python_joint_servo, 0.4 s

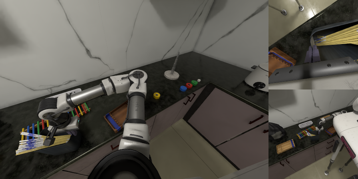R joints 25 98 -88 130 -83 83 -74, 517 253 973, 0 6 -100, 0 100 6, 2. Torso joints 682. Base. Head -14 43. Camera 250 -20 1479, 71 -17 -68, -24 -97 0
arm.servo_j([0.432, 1.713, -1.534, 2.270, -1.454, 1.447, -1.300])
arm.gripper.move(0.002)
torso.move(0.682)
base.move(0.000, 0.000, 0.000)
head.move(-0.239, 0.749)

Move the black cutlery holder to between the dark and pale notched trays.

arm.servo_j([0.426, 1.714, -1.548, 2.271, -1.464, 1.448, -1.292])
arm.gripper.move(0.024)
